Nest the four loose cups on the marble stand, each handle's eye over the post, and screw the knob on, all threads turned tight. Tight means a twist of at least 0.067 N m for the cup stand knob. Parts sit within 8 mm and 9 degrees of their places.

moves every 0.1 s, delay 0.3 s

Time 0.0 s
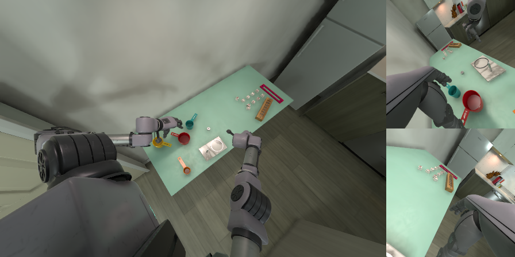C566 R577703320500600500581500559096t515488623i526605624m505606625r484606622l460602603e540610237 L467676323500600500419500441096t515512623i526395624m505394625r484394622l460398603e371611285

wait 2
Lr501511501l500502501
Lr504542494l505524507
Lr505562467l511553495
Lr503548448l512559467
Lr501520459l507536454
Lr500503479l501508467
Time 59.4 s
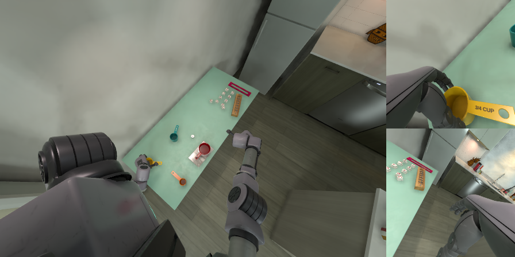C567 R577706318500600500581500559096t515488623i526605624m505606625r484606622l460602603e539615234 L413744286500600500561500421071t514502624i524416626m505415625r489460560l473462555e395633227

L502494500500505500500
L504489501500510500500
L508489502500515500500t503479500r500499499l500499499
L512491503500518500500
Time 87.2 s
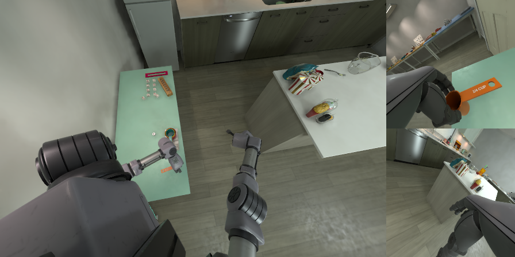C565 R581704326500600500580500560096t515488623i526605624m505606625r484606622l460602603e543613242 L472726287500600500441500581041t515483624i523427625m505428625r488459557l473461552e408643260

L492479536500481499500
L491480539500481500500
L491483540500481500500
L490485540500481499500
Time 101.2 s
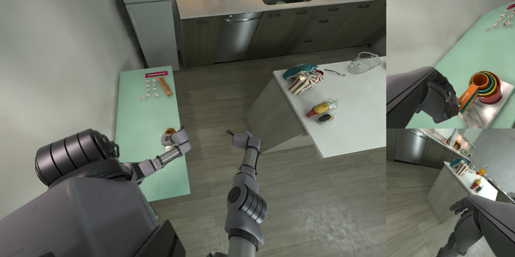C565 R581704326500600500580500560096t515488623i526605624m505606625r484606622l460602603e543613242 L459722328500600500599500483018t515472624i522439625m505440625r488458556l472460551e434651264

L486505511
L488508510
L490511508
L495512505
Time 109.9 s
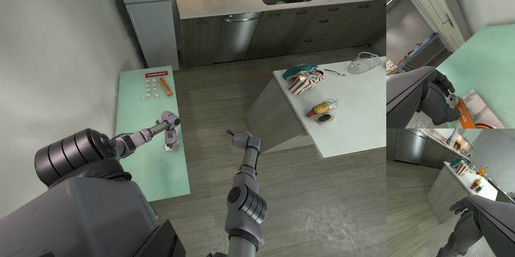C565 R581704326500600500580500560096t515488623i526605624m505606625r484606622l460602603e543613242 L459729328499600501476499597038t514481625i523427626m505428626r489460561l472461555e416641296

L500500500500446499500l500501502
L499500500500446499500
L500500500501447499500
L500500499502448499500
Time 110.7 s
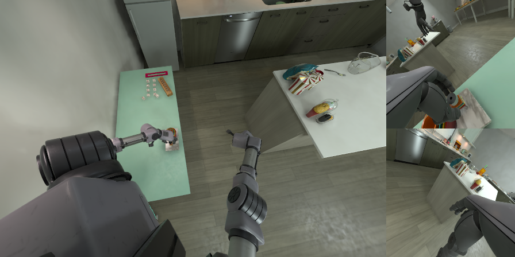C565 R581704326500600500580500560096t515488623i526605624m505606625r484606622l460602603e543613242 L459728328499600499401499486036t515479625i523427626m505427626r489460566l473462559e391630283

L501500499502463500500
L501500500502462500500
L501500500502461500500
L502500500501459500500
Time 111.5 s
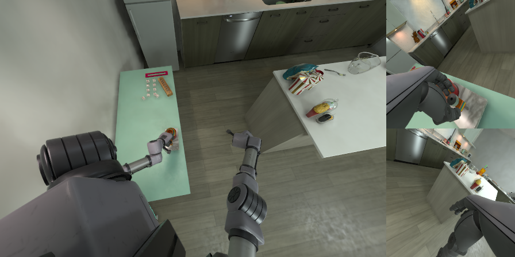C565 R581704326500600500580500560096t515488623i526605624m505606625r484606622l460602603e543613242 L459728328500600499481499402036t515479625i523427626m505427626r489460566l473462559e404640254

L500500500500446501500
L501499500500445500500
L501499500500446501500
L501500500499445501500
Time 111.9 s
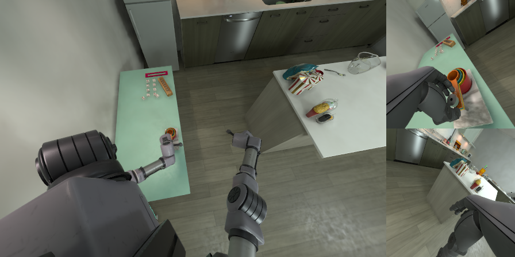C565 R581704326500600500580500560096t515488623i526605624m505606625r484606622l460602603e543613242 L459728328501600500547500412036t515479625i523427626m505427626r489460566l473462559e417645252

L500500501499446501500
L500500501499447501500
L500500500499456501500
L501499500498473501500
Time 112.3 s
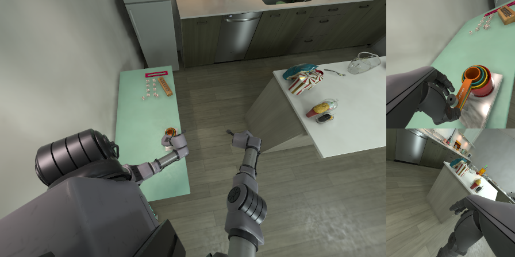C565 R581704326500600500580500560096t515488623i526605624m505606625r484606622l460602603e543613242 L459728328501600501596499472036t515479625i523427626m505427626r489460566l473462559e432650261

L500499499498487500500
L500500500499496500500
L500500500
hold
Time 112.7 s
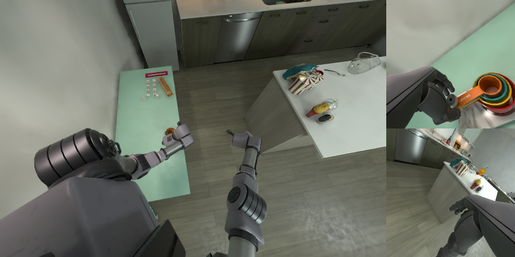C565 R581704326500600500580500560096t515488623i526605624m505606625r484606622l460602603e543613242 L459728328500600500597500525036t515479625i523427626m505427626r489460566l473462559e439651274

Lt500498500i500502500m500501500
Lt500495500i499506500m500505500
L500500500500502500500t500494500i499507500m500506500
L500500500500503500500t500494499i499507499m500506499
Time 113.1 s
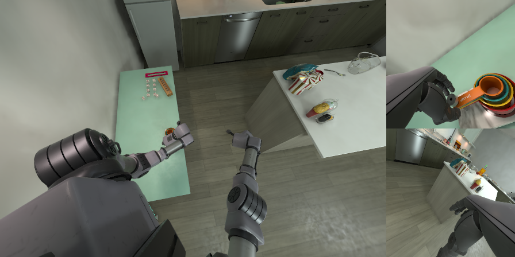C565 R581704326500600500580500560096t515488623i526605624m505606625r484606622l460602603e543613242 L459728328500600500596500526036t515478625i523428626m505427626r489460566l473462559e439651275

L500500500500503500500t500494499i499507499m500506499
L500500500500503500500t500495500i499506500m500506500
L500500500500503500500t500501500i500501500m500502500
L500500500500506499500t500494499i500503499m500502499r500500499
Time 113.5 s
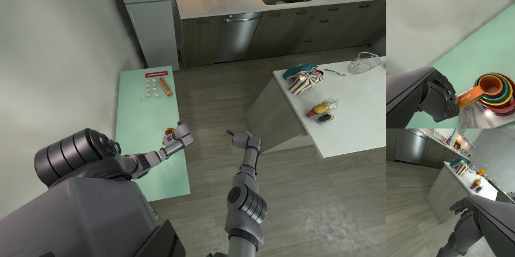C565 R581704326500600500580500560096t515488623i526605624m505606625r484606622l460602603e543613242 L459728328500600500597500523021t515471624i522436625m505435625r489460566l473462559e439651274

L501501500500509499500t501487496i500506497m500505497r500500497l500500498
L500501500500522500500t502482494i499509497m500507497
L500500500500540500500m500507497r500500497l500500497
L499500499500551500500t501483494i499510497m500509496r500500497
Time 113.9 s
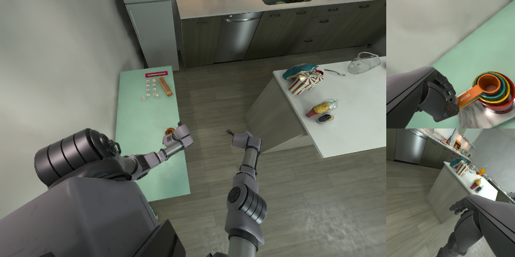C565 R581704326500600500580500560096t515488623i526605624m505606625r484606622l460602603e543613242 L459728328500600500599500515018t515470624i522437625m505436625r489460565l473462559e438651272

L499500499501555500500t501483495m500509497r500500497l500500498
L499500500501556500500r500500497l500500498
L499500500501556500500
L499500500500556500500m500508497r500499497l500499498
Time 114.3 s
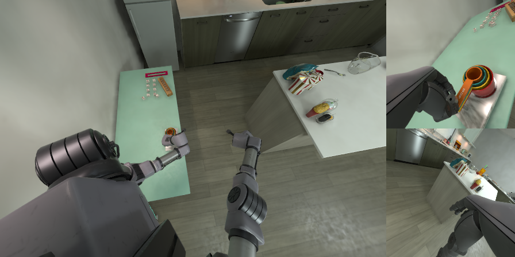C565 R581704326500600500580500560096t515488623i526605624m505606625r484606622l460602603e543613242 L459728328500600499587500451017t515469624i522438625m505437625r489460561l473462556e431650259

L499500500500556499500
L499500500500555499500
L499500500500555499500t501482494r500499499l500499498
L500500500500550499500
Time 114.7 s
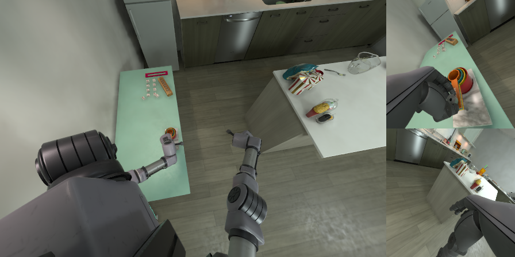C565 R581704326500600500580500560096t515488623i526605624m505606625r484606622l460602603e543613242 L459728328499600499524499403017t515470624i522438625m505437625r488459557l473462553e414644252

L500500500500543499500
L500500500500539499500r500498499l500499499
L499500501500537499500
L499501501500536499500
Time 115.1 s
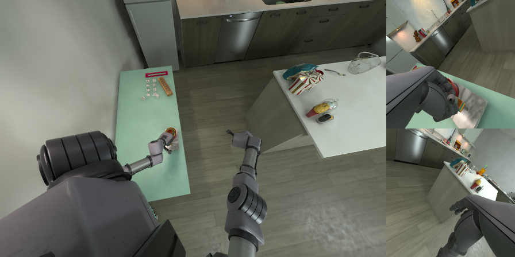C565 R581704326500600500580500560096t515488623i526605624m505606625r484606622l460602603e543613242 L459728328499600500460499409017t515470624i522438625m505437625r488458556l472461551e402639255

L500501501499536500500
L500500501499537500500
L500501500499539500500
L500501500499543500500
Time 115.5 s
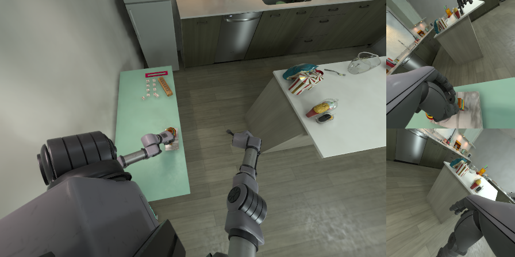C565 R581704326500600500580500560096t515488623i526605624m505606625r484606622l460602603e543613242 L459728328500600500414500448017t515470624i522438625m505437625r488457555l472460551e393634268

L501500500499548500500
L501500500499553500500
L501500500498556500500
L501500500498556500500
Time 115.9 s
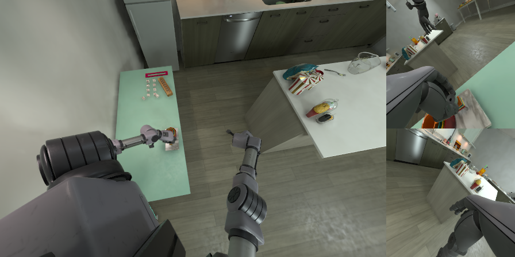C565 R581704326500600500580500560096t515488623i526605624m505606625r484606622l460602603e543613242 L459729328499600501400499507017t515470624i522439625m505438625r488457555l472460551e391630286

L501500500498555500500
L501500500499556501500
L501500500499555501500
L500500500499555501500
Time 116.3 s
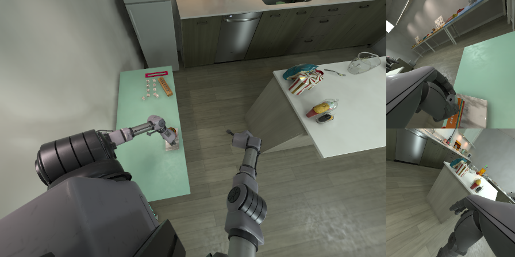C565 R581704326500600500580500560096t515488623i526605624m505606625r484606622l460602603e543613242 L459729328501600501436500577017t515470624i522439625m505437625r488457555l472460551e405636296

L500500500499556502500
L501500499500552502500
L501499499500534502500
L500499499500514502500
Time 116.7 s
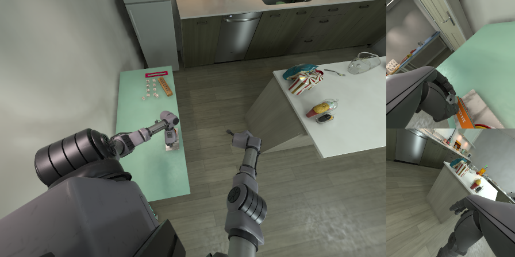C565 R581704326500600500580500560096t515488623i526605624m505606625r484606622l460602603e543613242 L459729329502600500502500600017t515470624i522439625m505437625r488457555l472460551e419643296

hold
hold
L500500500500499500500t501485495i500506498m500506497
L500500500500497500500t500494498i500502499m500503499
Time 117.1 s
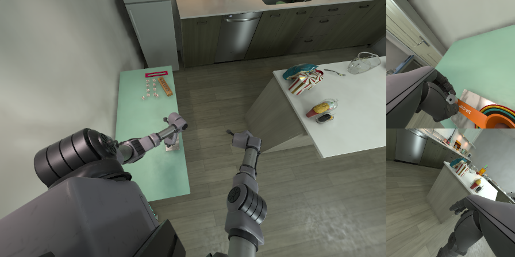C565 R581704326500600500580500560096t515488623i526605624m505606625r484606622l460602603e543613242 L459729328500600500542500591017t515470624i522439625m505437625r488457555l472460551e431647291

L500500500500496500500t500501500i500499500m500500501
L500500500500495501500m500499500
L500500500500492500500t500501500
L500500500500486500500i500499500m500499499
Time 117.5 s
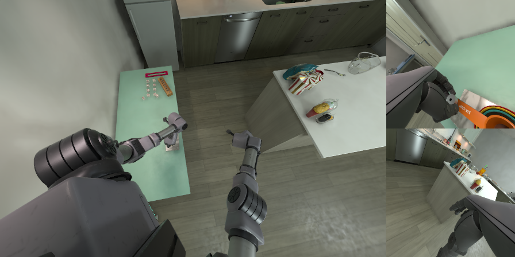C565 R581704326500600500580500560096t515488623i526605624m505606625r484606622l460602603e543613242 L459729328500600500539500592019t515471624i522437625m505436625r488457555l472460551e431647291

L500500500500470500500t500502500i500497500m500498500
L500500500500455500500t500506500i501492500m500493500r500501502l500501502
L499500501500448500500t501507500i501491500m500493500r500503506l501502505
L500500500500445499500t501504500i501494500r500503506l501502506
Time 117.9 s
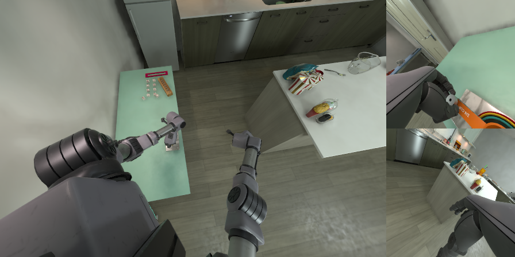C565 R581704326500600500580500560096t515488623i526605624m505606625r484606622l460602603e543613242 L459729328500600500515500599023t514473624i522435625m505434625r488457555l472460551e426645294

L500500499500445499500i500498500r500502506l500501505
L500499499500446499500r500500505l500500504
L500499500500445499500r500500504
L500500500501446499500
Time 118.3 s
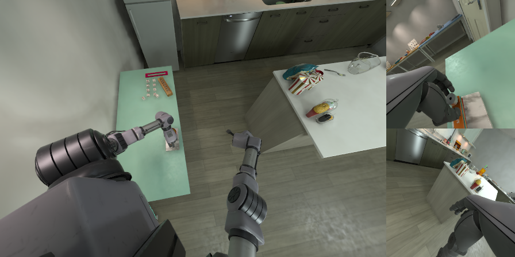C565 R581704326500600500580500560096t515488623i526605624m505606625r484606622l460602603e543613242 L459729328499600500442499581036t515478624i523427625m505428625r489460562l473462557e408637296

L500500500501446499500
L500501499501448499500
L500500499501453499500
L501500499501457499500
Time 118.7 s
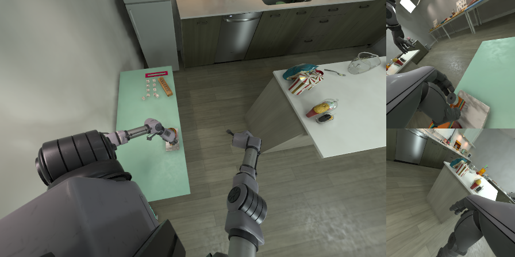C565 R581704326500600500580500560096t515488623i526605624m505606625r484606622l460602603e543613242 L459729328499600499401499515036t515478624i523427625m505428625r489460566l473462559e393631288

L500500500502461500500
L501500500502462500500
L501500499502463500500
L501500499501463500500
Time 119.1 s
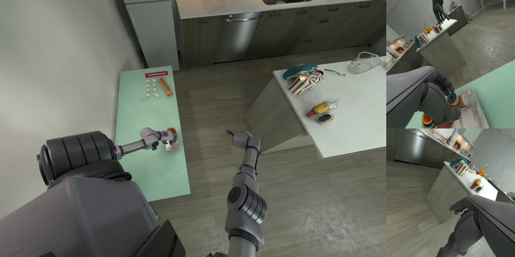C565 R581704326500600500580500560096t515488623i526605624m505606625r484606622l460602603e543613242 L459729329500600499412499453036t515478624i523427625m505428625r489460566l473462559e392634270

L502500499501462500500
L502500500501459500500
L501500500501456501500
L500500501501451501500
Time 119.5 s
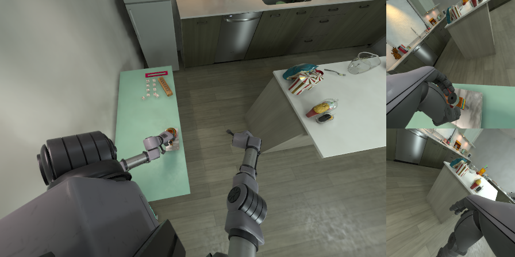C565 R581704326500600500580500560096t515488623i526605624m505606625r484606622l460602603e543613242 L459728328500600499444499417036t515478624i523427625m505428625r489460566l473462559e397637260

L501500500501447500500
L501500500501446500500
L501500500500446501500
L501500500500445501500
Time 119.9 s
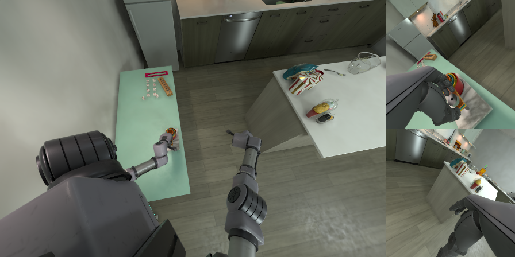C565 R581704326500600500580500560096t515488623i526605624m505606625r484606622l460602603e543613242 L459729328500600499507499400036t515478624i523427625m505428625r489460566l473462559e408642253

L501500500500446501500
L500500500499446501500
L500500500499445501500
L500500500499446501500
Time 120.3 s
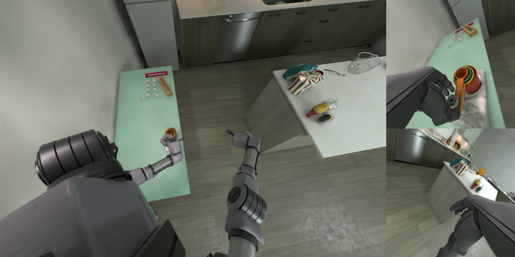C565 R581704326500600500580500560096t515488623i526605624m505606625r484606622l460602603e543613242 L459729328501600501582500443036t515478624i523427625m505428625r489460566l473462559e429650257

L500500500499455500500
L501499501499471500500
L500500499498486500500
hold
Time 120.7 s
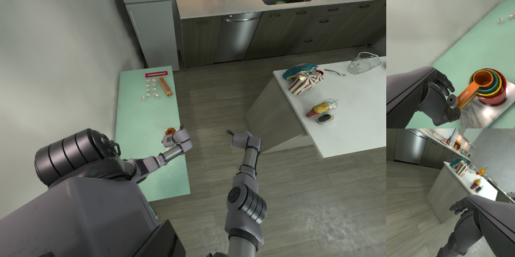C565 R581704326500600500580500560096t515488623i526605624m505606625r484606622l460602603e543613242 L459729328500600501600500508036t515478624i523427625m505428625r489460566l473462559e438651268

hold
L500500500500501500500t500499500i500501500m500501500
L500500500500502500500t500496500i500504500m500505500
L500500500500503500500
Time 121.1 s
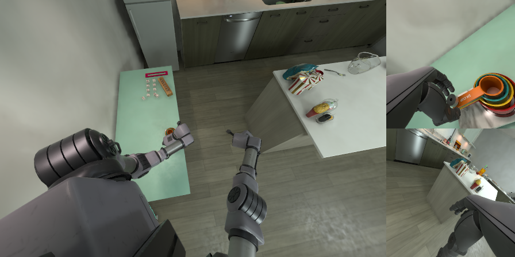C565 R581704326500600500580500560096t515488623i526605624m505606625r484606622l460602603e543613242 L460729328500600500596500527036t515478624i523427625m505428625r489460566l473462559e439651274

L500500500500504500500t500496500i500504500m500505500
L500500500500504500500t500497500i500504500m500505500
L501500499500504500500t500497500i500504500m500505500
L501500500500507500500t500497500i500504500m500505500
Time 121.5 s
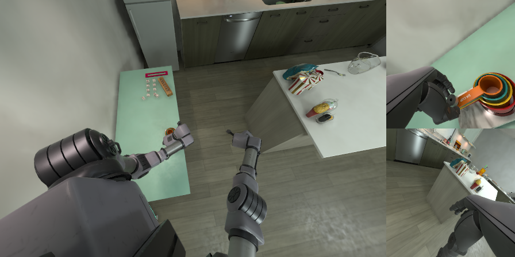C565 R581704326500600500580500560096t515488623i526605624m505606625r484606622l460602603e543613242 L460729328500600500597500524028t515475624i522431625m505432625r489460566l473462559e439651274

L500500500500513500500t499496500i500504500m500505500
L500500500500529500500t499502500i500504500m500499500
L500501500500545500500t500499500i500501500m500501500
L500501499500553500500t501491498i500502499m500504498r500500499l500500499
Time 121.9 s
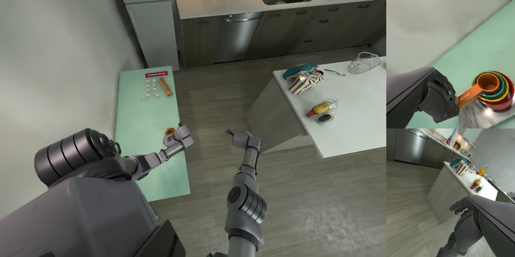C565 R581704326500600500580500560096t515488623i526605624m505606625r484606622l460602603e543613242 L460728328500600500599500514021t516472624i522436625m505437626r489460566l473462559e439651272

L500500499500556500500t501484496i500506498m500508497r500500497l500500497
L500500499500555500500t501481494i499509497m500509496
L499500500501555500500r500500497l500500498
L499500500501554499500i499510497m500509496r500500497l500500498
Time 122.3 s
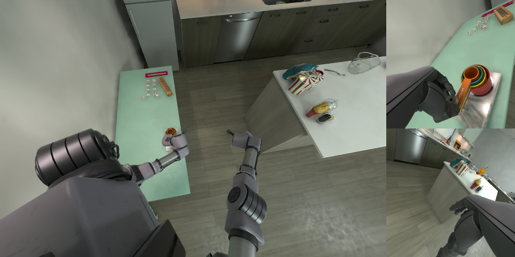C565 R581704326500600500580500560096t515488623i526605624m505606625r484606622l460602603e543613242 L460729328500600499582500443019t516471624i522437625m505438625r489460565l473462558e430650258

L499500500500555499500l500500498
L500500500500555499500r500500497l500500498
L500500500500554499500
L500500500500549499500r500499497l500499498
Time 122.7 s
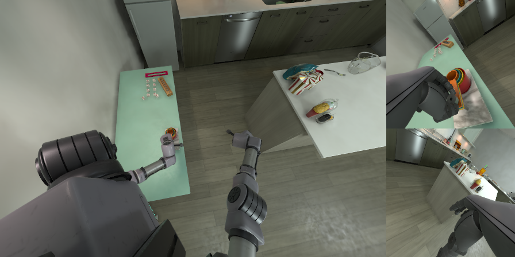C565 R581704326500600500580500560096t515488623i526605624m505606625r484606622l460602603e543613242 L460729328499600500526500403017t516470624i522437625m505439625r489460561l473462555e418646252

L499500500499541499500
L499500500499537499500
L499500500499535500500r500499499l500499498
L499500500500535500500
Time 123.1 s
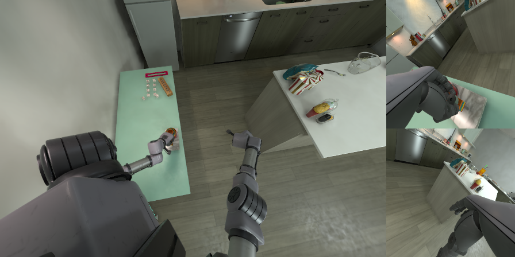C565 R581704326500600500580500560096t515488623i526605624m505606625r484606622l460602603e543613242 L460729328499600500447499415017t516470624i522437625m505439625r488459557l473461553e400638257

L500500500500536500500
L500500500499539500500t500483495r500499499
L500500500498541500500
L500500500499544500500
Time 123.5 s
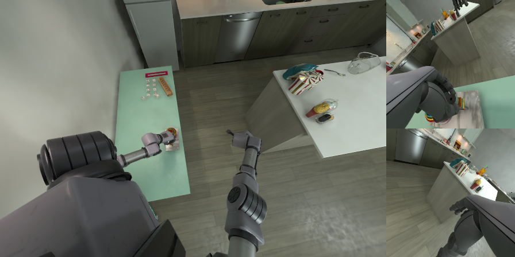C565 R581704326500600500580500560096t515488623i526605624m505606625r484606622l460602603e543613242 L460729328499600501412500452017t516470624i522437625m505439625r488458557l472460551e393634269

L500500500499549500500
L500500500498553500500
L501499500498555500500
L501499500499556500500
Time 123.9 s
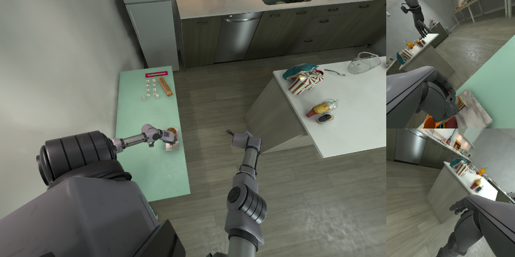C565 R581704326500600500580500560096t515488623i526605624m505606625r484606622l460602603e543613242 L460729328499600501401499515017t515471624i522438625m505439625r488457556l472460551e393631287

L501500500499556500500
L500500500499556501500
L500500500499556502500
L500500500499555502500
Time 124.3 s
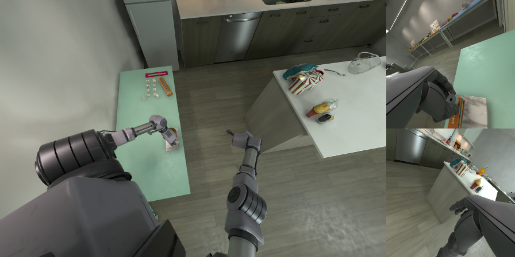C565 R581704326500600500580500560096t515488623i526605624m505606625r484606622l460602603e543613242 L460729328501600501434499575017t515471624i522438625m505439625r488457556l472460551e402635295

L501499500499555502500
L501499500500547502500
L501499500500527502500
Lt502482494m500508497
